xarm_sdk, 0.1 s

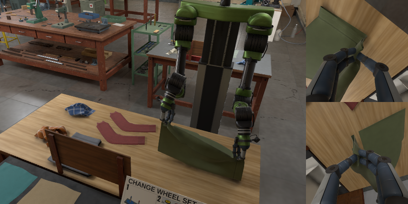R 610 -143 1060, -1 1 -100, -94 35 2, 0, tips 0 -6 146, 12 11 146, -12 11 147. L 613 255 955, -2 -1 -100, 91 41 -2, 0, tips 0 6 145, 12 -10 146, -12 -9 147. Base. Camera 1611 143 1832, -80 -29 -53, -36 93 3
right.set_servo_cartesian([609.7, -143.3, 1060.2, 179.1, 0.3, -110.6])
right.set_gripper_position(0)
right.move_thumb(0.0, -6.0, 145.6)
right.move_index(11.5, 10.9, 146.4)
right.move_middle(-11.5, 11.0, 146.9)
left.set_servo_cartesian([613.1, 254.9, 955.0, -178.9, 0.0, 114.1])
left.set_gripper_position(0)
left.move_thumb(0.0, 5.7, 145.1)
left.move_index(11.5, -10.2, 146.3)
left.move_middle(-11.5, -9.2, 146.5)
base.move(0.0, 0.0, 0.0)

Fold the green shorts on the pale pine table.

right.set_servo_cartesian([612.2, -143.3, 1060.7, 179.2, 0.3, -110.6])
right.move_thumb(0.0, 22.9, 126.7)
right.move_index(11.5, -12.4, 135.8)
right.move_middle(-11.5, -13.7, 135.0)
left.set_servo_cartesian([615.1, 254.9, 955.2, -179.0, 0.0, 114.2])
left.move_thumb(0.0, -22.9, 126.9)
left.move_index(11.5, 12.2, 134.8)
left.move_middle(-11.5, 14.7, 134.2)
base.move(-0.9, 0.0, 0.1)
